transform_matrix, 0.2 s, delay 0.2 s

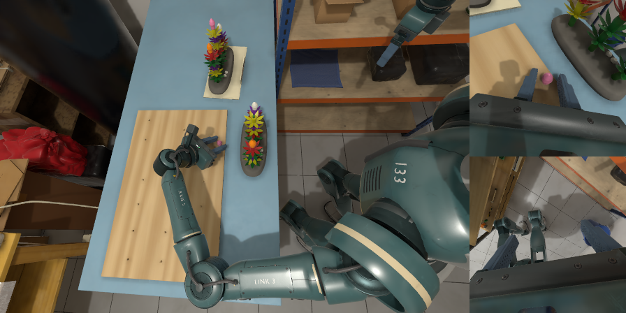R 307 -282 200, 0 0 -100, 0 -100 0, 110. L 516 225 27, 1 -77 -64, -100 -2 1, 35. Base. Camera 234 335 681, 30 -17 -94, -68 -73 -9
right matrix: 1.000 -0.001 0.000 0.307 -0.001 -1.000 0.001 -0.282 0.000 -0.001 -1.000 0.200; gripper: 0.110
left matrix: 0.018 -1.000 0.011 0.516 -0.641 -0.020 -0.767 0.225 0.767 0.006 -0.641 0.027; gripper: 0.035
base: 0.000 0.000 0.000

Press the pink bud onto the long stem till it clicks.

left matrix: 0.017 -1.000 0.012 0.516 -0.641 -0.021 -0.767 0.225 0.767 0.005 -0.641 0.027; gripper: 0.002
